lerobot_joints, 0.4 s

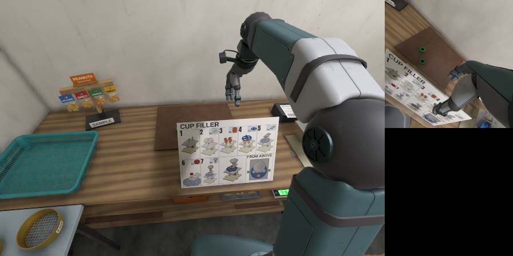R joints -14 13 80 72 -2, 537 131 361, -37 -11 -92, 89 24 -39, 80, tips 15 -1 124, 21 94 125, 4 94 125. Torso joints 536. Base. Camera 19 188 729, 68 12 -72, 18 -98 0
{"j1.pos": -13.7, "j2.pos": 13.1, "j3.pos": 80.4, "j4.pos": 72.3, "j5.pos": -1.6, "grip.pos": 84, "thumb_x.pos": 15.2, "thumb_y.pos": -1.1, "thumb_z.pos": 124.1, "index_x.pos": 21.1, "index_y.pos": 94.4, "index_z.pos": 125.5, "middle_x.pos": 4.0, "middle_y.pos": 94.1, "middle_z.pos": 125.4, "t1.pos": 535.7, "forward.pos": 0.0, "left.pos": 0.0, "turn_left.pos": 0.0}

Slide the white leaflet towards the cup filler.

{"j1.pos": -15.7, "j2.pos": -1.7, "j3.pos": 94.4, "j4.pos": 58.4, "j5.pos": -0.4, "grip.pos": 83, "thumb_x.pos": 15.3, "thumb_y.pos": -1.0, "thumb_z.pos": 124.2, "index_x.pos": 21.0, "index_y.pos": 94.7, "index_z.pos": 125.3, "middle_x.pos": 4.0, "middle_y.pos": 93.9, "middle_z.pos": 125.3, "t1.pos": 535.7, "forward.pos": 0.0, "left.pos": 0.0, "turn_left.pos": 0.0}
